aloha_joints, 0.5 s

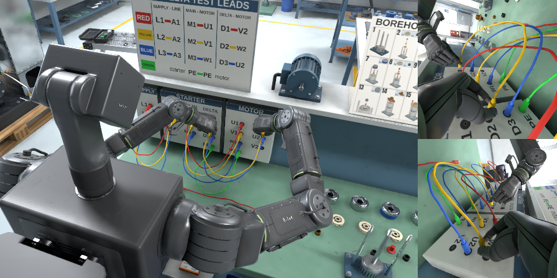R joints 57 35 -39 74 81 -64 -85, 676 -199 210, 63 1 -78, -1 100 0, 2, tips 12 29 105, 13 50 106, 6 37 56, -8 35 49, -18 34 45. L joints 55 10 -41 70 55 -59 -71, 674 -5 165, 62 -1 -79, 2 100 0, 3, tips 13 -28 104, 13 -50 106, 6 -37 56, -9 -35 49, -18 -34 45. Torso joints 802. Base. Camera -260 -311 889, 75 25 -61, 33 -94 2
[0.956, 0.173, -0.723, 1.219, 0.961, -1.037, -1.233, 0.03, 0.013, -0.028, 0.104, 0.013, -0.050, 0.106, 0.006, -0.037, 0.056, -0.009, -0.035, 0.049, -0.018, -0.034, 0.045, 1.001, 0.619, -0.677, 1.297, 1.406, -1.116, -1.487, 0.03, 0.012, 0.029, 0.105, 0.013, 0.050, 0.106, 0.006, 0.037, 0.056, -0.008, 0.035, 0.049, -0.018, 0.034, 0.045, 0.802, 0.000, 0.000, 0.000]

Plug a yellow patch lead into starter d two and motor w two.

[0.971, 0.161, -0.720, 1.179, 0.974, -1.031, -1.256, 0.00, 0.013, -0.033, 0.103, 0.014, -0.045, 0.104, 0.006, -0.037, 0.056, -0.009, -0.035, 0.050, -0.018, -0.034, 0.045, 1.015, 0.602, -0.679, 1.261, 1.407, -1.118, -1.506, 0.00, 0.014, 0.036, 0.103, 0.014, 0.042, 0.104, 0.006, 0.037, 0.055, -0.009, 0.035, 0.049, -0.017, 0.034, 0.045, 0.802, 0.000, 0.000, 0.000]
